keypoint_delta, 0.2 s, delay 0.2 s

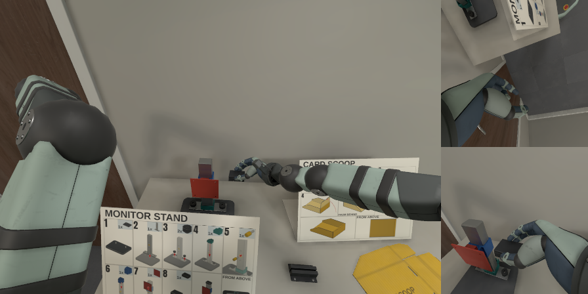R 58 459 475, -77 63 14, 18 0 98, 26, tips 12 18 104, 20 55 105, 4 59 106, -9 36 46. L -445 354 372, -80 49 -34, -37 -86 -35, 17, tips 12 -19 105, 13 -60 105, 6 -37 62, -8 -34 55. Base. Head 9 36. Camera 707, 0 60 80, 100 0 0

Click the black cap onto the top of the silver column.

R416432538525523499515523471t501528491i498490497m500482492r500500500 L499500500t500500500i500500500m500500500r500500500 B500500500
